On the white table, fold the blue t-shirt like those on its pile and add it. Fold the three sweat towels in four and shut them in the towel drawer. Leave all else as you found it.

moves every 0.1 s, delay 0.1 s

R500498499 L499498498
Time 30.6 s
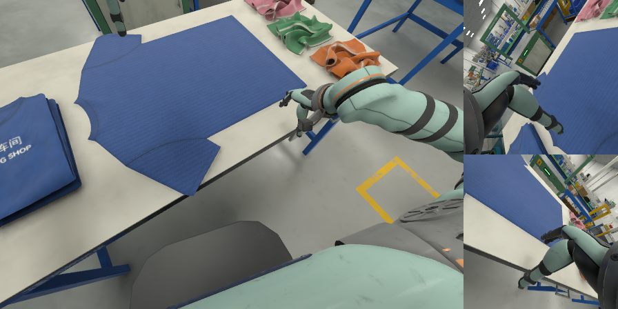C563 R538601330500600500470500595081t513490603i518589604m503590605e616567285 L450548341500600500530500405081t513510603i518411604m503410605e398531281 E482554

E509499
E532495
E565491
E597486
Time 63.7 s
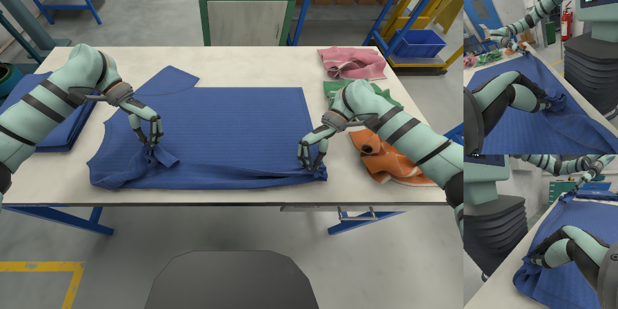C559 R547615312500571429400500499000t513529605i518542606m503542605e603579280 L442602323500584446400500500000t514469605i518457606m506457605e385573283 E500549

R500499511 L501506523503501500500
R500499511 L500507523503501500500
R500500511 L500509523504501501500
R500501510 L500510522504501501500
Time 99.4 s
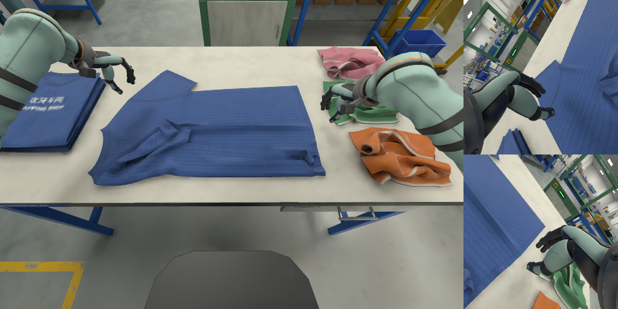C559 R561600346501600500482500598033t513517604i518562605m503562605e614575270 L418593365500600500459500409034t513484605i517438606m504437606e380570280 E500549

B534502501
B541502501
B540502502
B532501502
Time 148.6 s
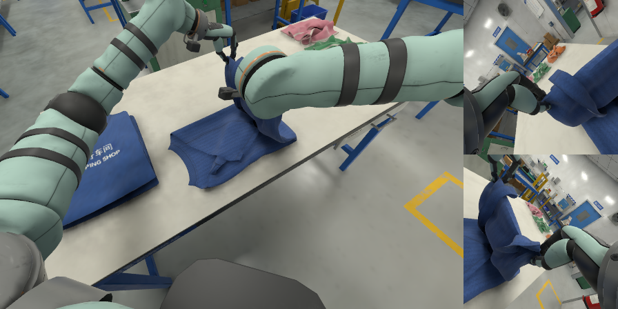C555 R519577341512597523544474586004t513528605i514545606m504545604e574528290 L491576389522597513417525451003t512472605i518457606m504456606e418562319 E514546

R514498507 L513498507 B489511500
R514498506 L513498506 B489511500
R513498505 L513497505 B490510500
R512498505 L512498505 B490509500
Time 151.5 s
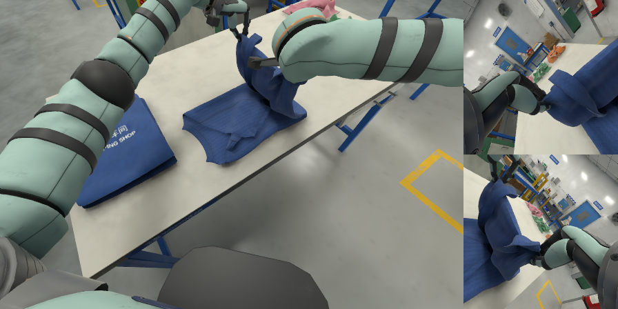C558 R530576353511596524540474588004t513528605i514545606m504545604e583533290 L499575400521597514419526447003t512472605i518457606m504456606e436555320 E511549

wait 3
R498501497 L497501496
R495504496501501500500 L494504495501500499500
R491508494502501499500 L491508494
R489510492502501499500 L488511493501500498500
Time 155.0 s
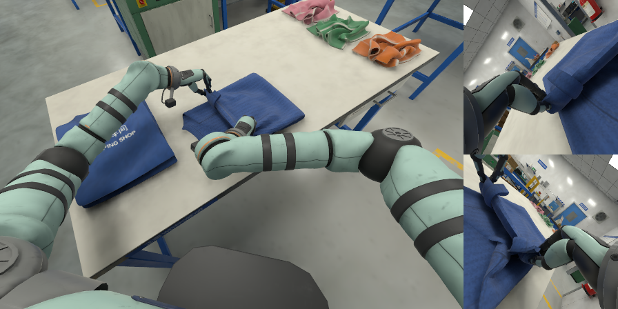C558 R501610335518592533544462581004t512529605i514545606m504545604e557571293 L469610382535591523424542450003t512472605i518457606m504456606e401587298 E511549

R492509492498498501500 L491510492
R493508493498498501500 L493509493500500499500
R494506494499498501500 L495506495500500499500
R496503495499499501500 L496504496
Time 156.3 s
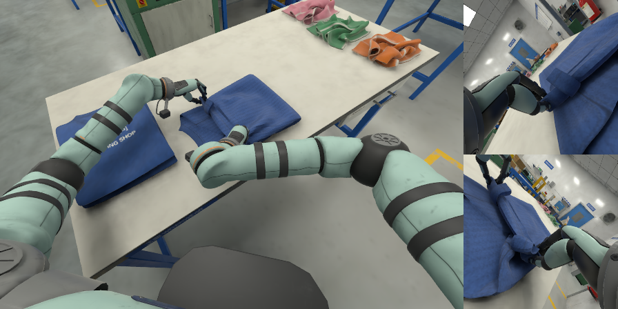C558 R496615332515594531541466584009t513528604i517548607m504550605e554574292 L464616379536590524425543450008t513471604i518452606m503450606e398591293 E511549

R501496498t500487500i501516498m500511500 L501496498t500514500i499485498m500489499
R501496499t500494500i500507499 L501495498t500506500i500494499m500495499
R501496499t500499500i500502500 L501495499
R501497498
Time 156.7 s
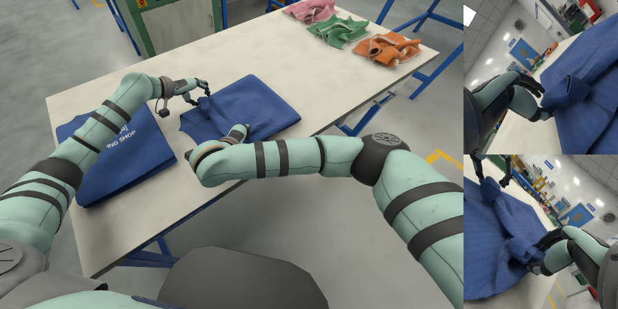C558 R496614332515594531541466584037t513515605i518564605m504563605e554573292 L464615379536590524425543450036t513485604i517436605m503437605e398590293 E511549

Lt500499500
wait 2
R500498498 Lt500501500m500499500
R499495497500499501500t500494500i500505500m500505500 L499495497t500507500i500494500m500494500
R498492495499498501500t500489500i500511500m500511500 L496492495500500501500t500512500i500488500m500488500
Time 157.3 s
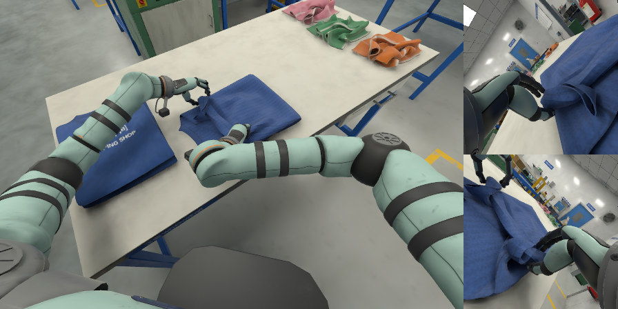C558 R496614332515594531541466584036t513515605i518564606m503563605e554573292 L464614379536590524425543450036t513485604i518436605m503436605e398590293 E511549

R497490494497498501500t500484500i500516500m500516500 L494490493499500503500t500516500i500484500m500484500
R495488493496498502500t500487500i500513500m500513500 L492488492498500504500i500488500
R494486493495497502500e500491503 L492486493496500505500
R493485494494496502500 L493485493495500506500
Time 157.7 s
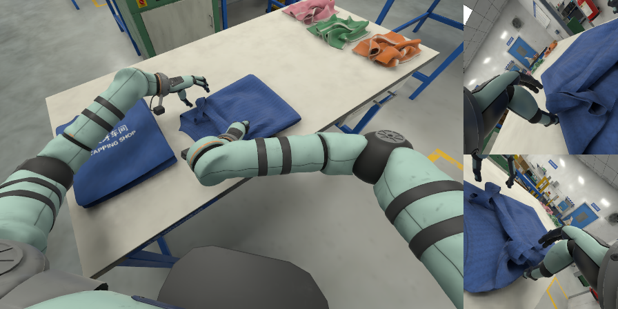C558 R494610330512595527539470587064t513502605i518578606m503578605e554572293 L461611376533592523424540449065t513499605i518421605m503421605e394587293 E511549

R493485495492496503500 L495485493494501509500
R494486496490496504500e502487505 L496486493493502512500
R494487498491496504500e502482506 L498486494493502512500
R495489499492496504500e502487503 L499487495493502510500
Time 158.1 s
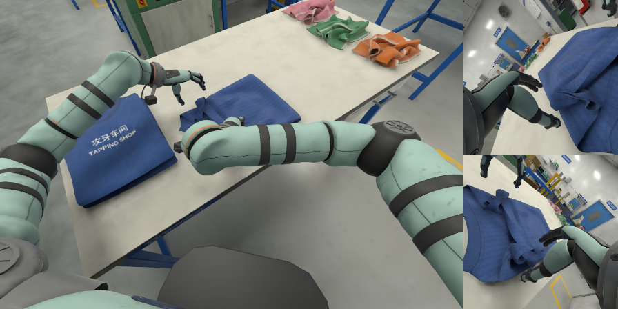C558 R491605328507598516535482592070t512498605i518581606m503581605e554566295 L458605373520597514419524447070t513502604i518420605m503419605e391578296 E511549

R496491499493497503500e501495501 L500490496494501508500
R497493499495498502500 L500493497496501506500
hold
hold
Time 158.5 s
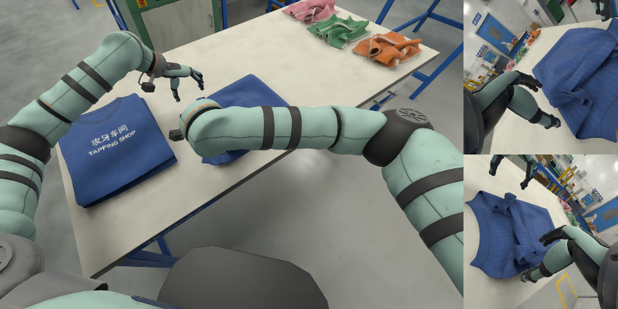C558 R488601328502600506531494595070t512498605i518581606m503581605e555562296 L457602372508600505415509448070t513502604i518419605m503419605e392571300 E511549

L501498498
hold
R501498499t500501500i500499500m500497500 L501498499t500497500i500503500m500503500
R504498501t500503500i500497500m500495500 L504498500t500495500i500505500m500505500
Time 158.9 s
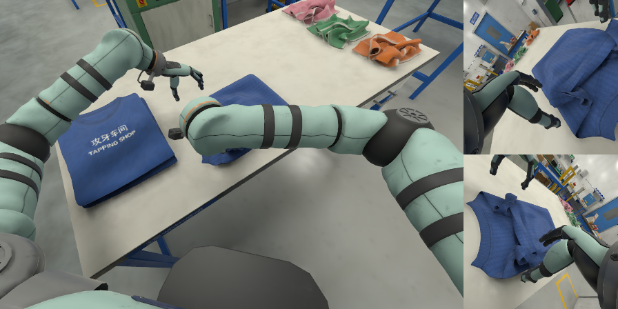C558 R488601328502600506531494595070t512498605i518581606m503581605e555562296 L457602372508600505415509448070t513502604i518420605m503419605e392571300 E511549

R507498504m500495500 L507498502500499501500t500495500i500505500m500505500
R510499506500501500500t500503500i500497500m500495500 L511499504t500495500i500505500m500505500
R512499508t500503500i500497500m500495500 L514499506t500495500i500505500m500505500
R514499510500501500500t500503500i500497500m500495500 L515499507t500495500i500505500m500505500
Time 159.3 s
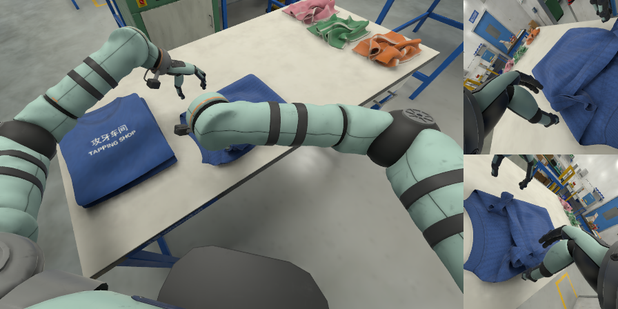C558 R491601330502600505532494595062t513501605i518577606m503575605e557563296 L461602373507600504415508447058t513496604i518426605m503425605e394571302 E511549

R515499511500501500500t500503500i500497500m500495500 L515499507500499501500t500495500i500505500m500505500
R515499511500502500500t500503500i500497500m500495500 L516500506t500495500i500505500m500505500
R514499510t500503500i500497500m500495500 L516499506500499501500t500496500i500505500m500505500
R514500509t500503500i500497500m500495500 L514500506t500496500i500505500m500505500
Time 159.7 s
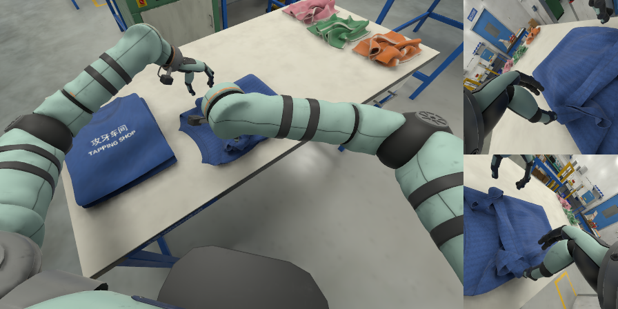C558 R497602336502600505534495594054t513505605i518574606m504569605e561564295 L467602377506600504416507446047t513491604i518432605m503431605e400571306 E511549

R513501509500501500500t500503500i500497500m500495500 L514501506500499501500t500496500i500505500m500505500
R513500509501502500500t500503500i500497500m500495500 L513500507t500496500i500505500m500505500
R513500508t500503500i500496500m500495500 L513501506500499500500t500496500i500505500m500505500
R513502508500501500500t500503500m500495500 L513503506500499500500t500496500i500505500m500505500
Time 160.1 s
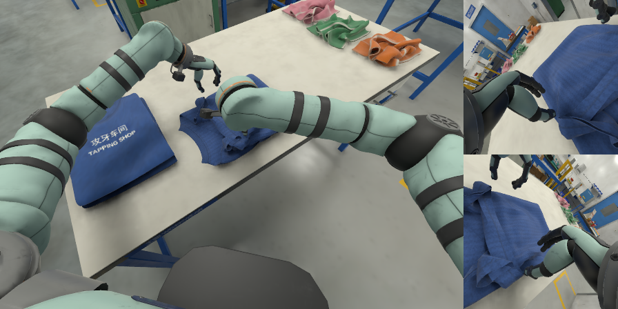C558 R503602340502600505535494593046t513508605i517570606m504563605e565564294 L473603381505600503417506445036t513486604i518438605m503437605e407571310 E511549

R513504508500501500500t500503500i500496500m500495500 L512504506t500496500i500505500m500505500
R512508508500501500500t500504500i500495500m500495500 L512507506t500496500i500505500m500505500
R511511507500501500500t500505500i500495500m500495500 L511510505t500496500i500505500m500505500
R508512505i500494500m500495500 L507512503t500495500i500505500m500505500
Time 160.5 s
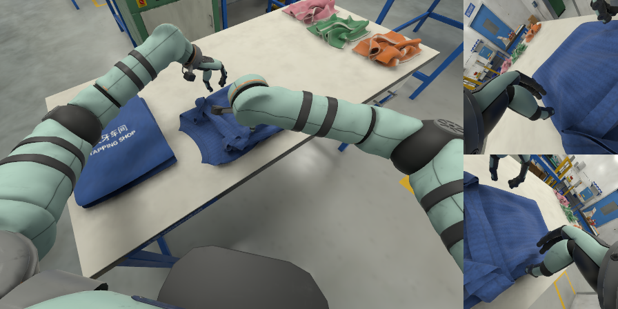C558 R508606345502600505537495593037t513512605i517565606m504557605e568566293 L478607384505600503417505445026t513482605i518444605m503443605e413572312 E511549

R504513501501501500500t500505500i500494500m500495500 L503512500t500495500i500505500m500505500
R500513498t500505500i500493500m500495500 L500511498t500495500i500505500m500505500
R498512497t500506500i500493500m500495500 L498511497t500495500i500505500m500505500
R497510497t500506500i500493500m500496500 L497509496t500495500i500504500m500504500
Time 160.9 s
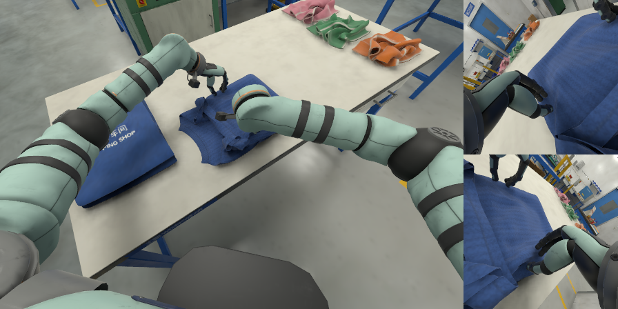C558 R509612346502600505538494592025t513517605i517558606m504551605e569569292 L479613384505600503417506445015t513477605i518449606m503449605e416574312 E511549

R497507497t500506500i500493500 L498505496t500495500m500503500
R499502497t500506500i500493500 L499502498t500495500
Rt500506500 Lt500498499i500502499
Rt500507500 Lt500494498i500506498m500503499
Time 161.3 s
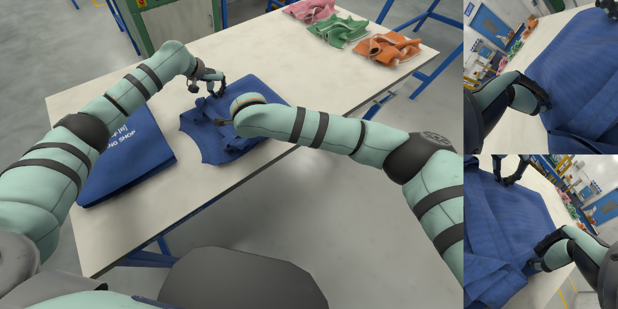C558 R508615345502600505538494592013t513524605i517550606m504548605e568572291 L478616384505600503417506445006t513471605i518453606m503452605e415576311 E511549

Rt500507500 Lt500499500i500501500m500501500
Rt500507498i500494498m500497499 Lt500495499i500502499m500501499
R500499499t501512496i500489497m500494498 L500498498t500493498i500503499m500502499
R497499497t501509496 L497498496t499500501i500497501m500499501
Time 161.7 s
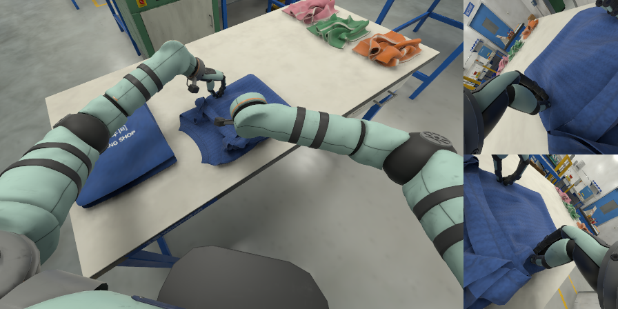C558 R508615345502600505538494592002t513531604i517546605m504547605e568572291 L478616384505600503417506445000t513467604i518456604m503454605e415576311 E511549

R494499494t500505498i500494498m500497499 L494499494m500498501
R491499492t500503499i499496499m500498500 L491499493i500497501
R488499490t500503499i499497499m500499500 L489499491
R486499489t500502499i499498499 L488500490
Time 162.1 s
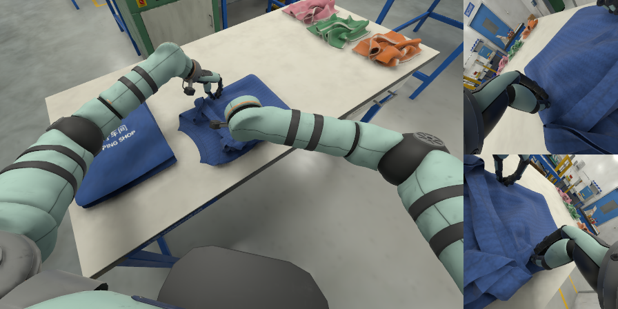C558 R504616342502600505538494592001t513530604i518544606m503544605e565572291 L474616381505600503417506445003t512468605i518453605m503453605e410577308 E511549

R486499489t500501500i500498499 L486500490
R485499489 L486499489
R485498488t500501500 L486500489
R485498488i500499500 L486500489
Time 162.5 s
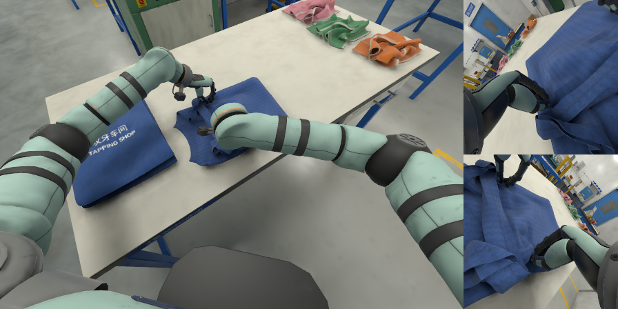C558 R498616338502600505538494592002t513530604i518544605m503544605e561573292 L469617377505600504417506445003t512468605i518453605m503452605e405578306 E511549

R485498488500499501500t500501500 L486499488
R486498489 L485499488
R486498488500499500500 L485499489
R485497488 L485499489
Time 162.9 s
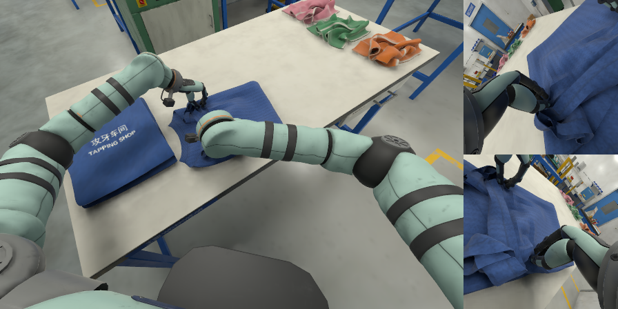C558 R492616334502600505537494593002t513530605i518544606m503544605e556574292 L462617373505600504417506445003t512468605i518453605m503452605e398578301 E511549

R485497489500499500500 L486499489
R487497490500498500500 L487498490
R490497491 L489498491
R492497492 L491499493
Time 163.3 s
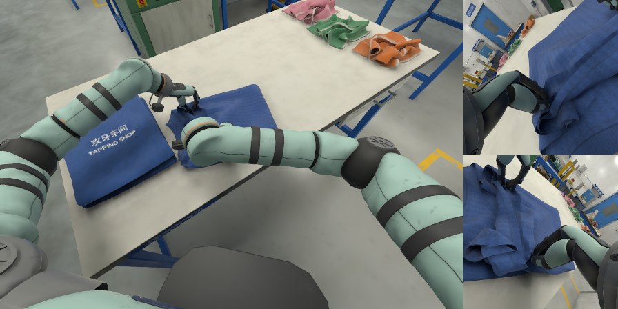C558 R485615330502600506535494594001t513530605i518544606m503544605e551575292 L456617369505600504417506445003t512468605i518453605m503452605e392577297 E511549

R494498494 L495499495
L498498497
hold
hold
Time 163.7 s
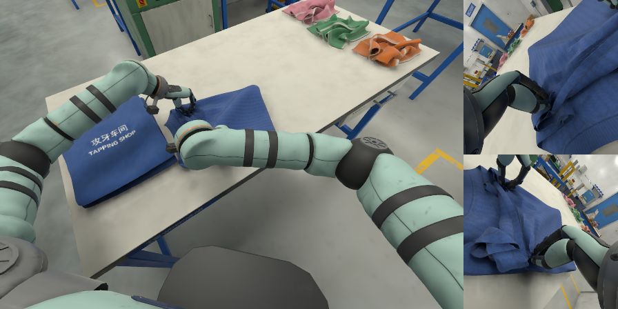C558 R483615328502600506535494594001t513530605i518544606m503544605e548575292 L453618367505600503417506445003t512468605i518453605m503452605e389577295 E511549

hold
R501495498t500499500m500501501 L500496498500500501500t500503500i500497500m500498500
R501492498499500500500t500492501i500508502m500509502 L500493498t500509500i500492500m500492500
R501490499499500501500t500480501i500520502m500519502 L501490499500501501500t500514500i500487500m500488500
R501488499t500474500i500528500m500526500 L501487499t500517500i500483500m500485500
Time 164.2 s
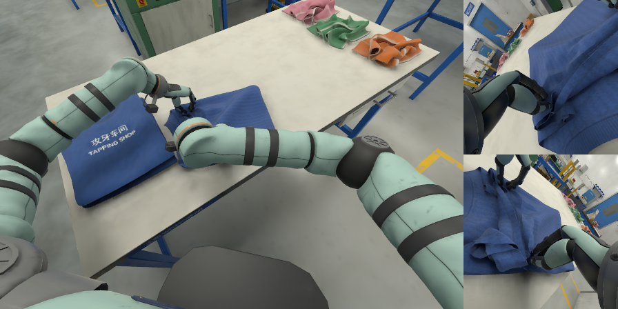C558 R483613328502600505535495594009t513527605i518547607m503548606e548574292 L453616367504600503417505445012t512473605i518448605m503448605e389576295 E511549

R501486498499500500500t500479499 L501485499499501501500t500519500i500482500m500484500
R501485498i500516498m500514499e501489504 L501484499499501501500t500518500i500483500m500484500
R501485499499500501500m500509499e502486505 L501485499499501501500m500487500
R501487498499500501500e502486505 L501487499
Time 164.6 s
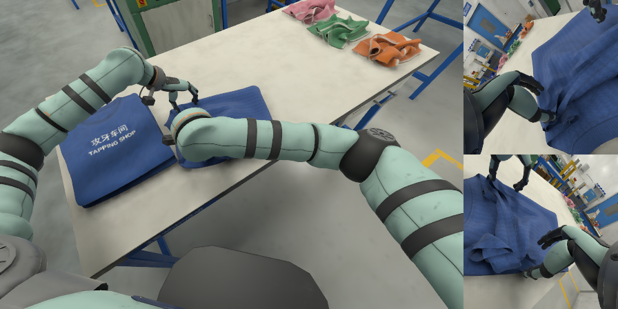C558 R483608328501600503535496594057t512504605i518574606m503572606e549571293 L453610367502600502416503446053t512494605i518427606m503429605e389573297 E511549

R501490498e501487504 L501489499500501501500
R501492499499500500500e501489503 L501492499
Re500494502 L501495499
R501497498
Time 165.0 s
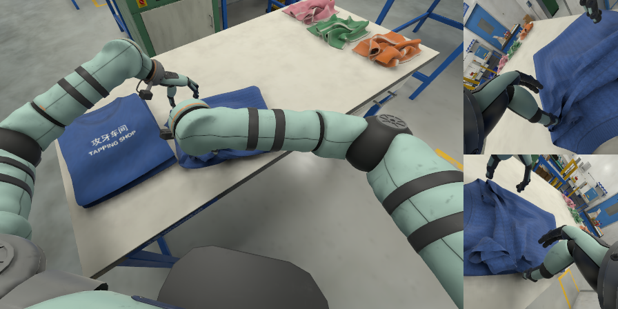C558 R483604328501600502534498594061t512502604i518576606m503577605e549565295 L453607367501600502415502447062t512498605i518424606m503424605e389570298 E511549

hold
R501498499
B501499500
B506494500
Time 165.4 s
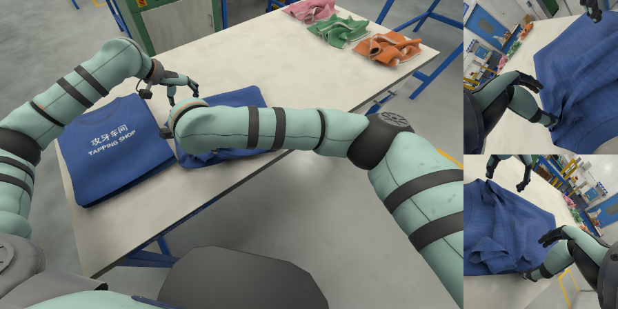C558 R483604327501600502535498594061t512502604i518576606m503577605e549564295 L454606367501600502415502447062t512498605i518424606m503424605e389570298 E511549

B516485500
B527476500
B535469500
B540465500
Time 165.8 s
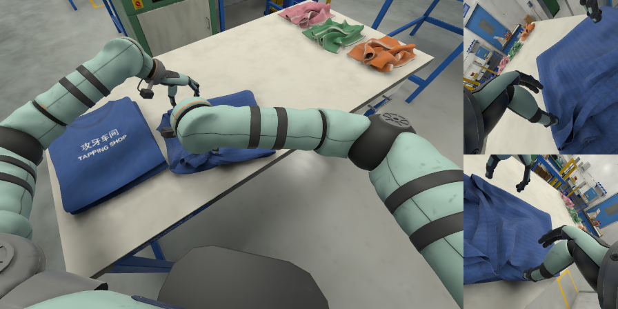C558 R485604328501600502535498594061t512502604i518576606m503577605e549565295 L455607368502600502415502447062t512498605i518424606m503424605e389571298 E512549

B540464500
B535468500
B527475500
L496496495500500499500 B517485500
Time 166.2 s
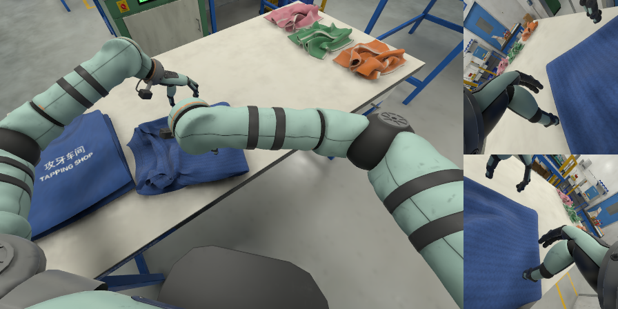C558 R483604327500600501534499594062t512502604i518576606m503577605e546564293 L453607367501600501415501447062t512498605i518424606m503424605e385570295 E511549

hold
hold
hold
hold
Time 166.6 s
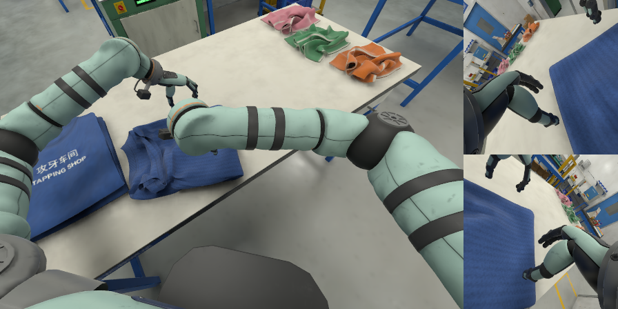C558 R483604327501600502534498594062t512502604i518576606m503577605e549564296 L453606367502600501415502447062t512498605i518424606m503424605e388570298 E511549

hold
hold
hold
hold
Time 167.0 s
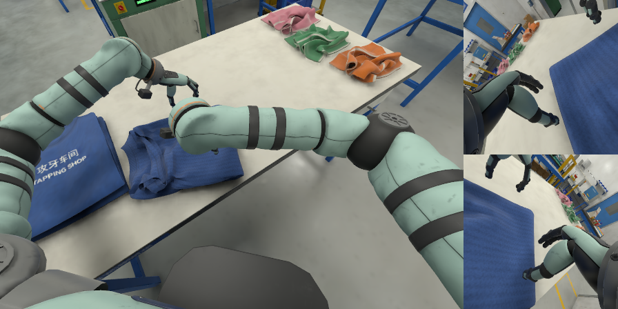C558 R483604327500600502535498594062t512502604i518576606m503577605e549564295 L453606367502600501415502447062t512498605i518424606m503424605e388570298 E511549

L500498498
hold
R502498499t500501500i500501500 L502498499t500498500i500501500m500502500
R503497498498502501500t500506500i500498500m500498500e502495501 L506496499499501502500m500501500
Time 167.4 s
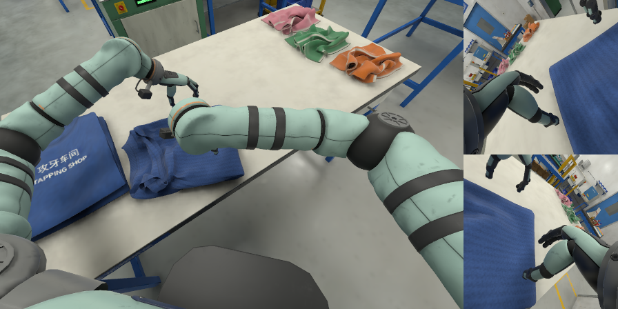C558 R483604327501600502535498594061t512502604i518576606m503577605e550564295 L454606367502600501415502447061t512498605i518424606m503424605e389570298 E511549

R504495496496504502500t500501500i500499500e503488503 L511494498498502505500t500502500i500499500
R506493494494506504500t500505500i500498500e505483504 L516492498497503507500t500501500i499500500
R508493494492507505500t500499500e507480504 L520491498496504508500t501494500i500504500m500503500
R509493494490508505500e508481503 L523491498495504509500t501486500i500509500m500505499
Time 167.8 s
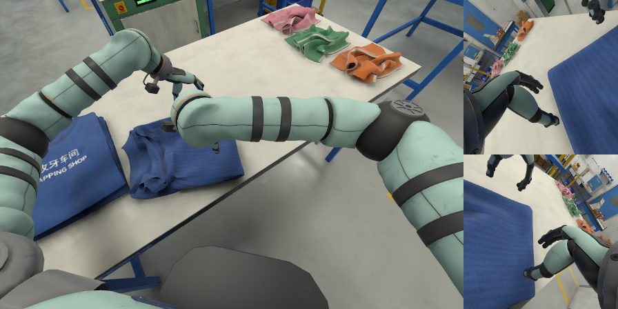C558 R485603326496600495541506591056t513506604i518575606m503575605e551559297 L459604367494600497413493450061t512498605i517424606m503425605e393568302 E511549

R510493493490510505500t500498500 L524492498495505510500t500502500i500499500m500500499
R510494493490510505500 L523493499495505510500t500503500i500498500m500499500
R510496494490509506500 L521494499495505510500i500496500m500497501
R510497494490510506500 L520496498495505511500
